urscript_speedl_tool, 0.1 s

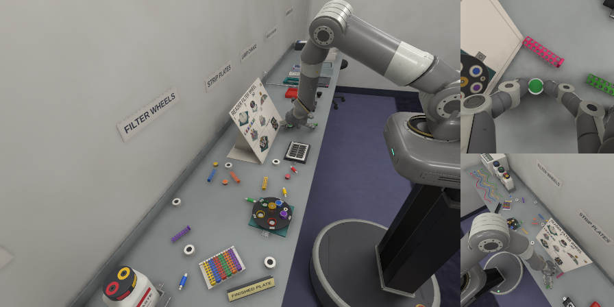R 284 717 1119, -4 78 63, 100 0 6, 20, tips 0 -25 176, 30 122 160, 0 18 178, -30 121 160. Camera 744, -6 62 78, 100 9 0

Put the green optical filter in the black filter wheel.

speedl(in_tool([0.026, -0.001, -0.031, 0.00, 0.00, 0.00]), a=5)
rq_move(247)
set_thumb([0.000, -0.016, 0.008])
set_index([0.000, -0.021, 0.009])
set_middle([0.000, 0.035, 0.006])
set_ring([0.000, -0.032, 0.018])
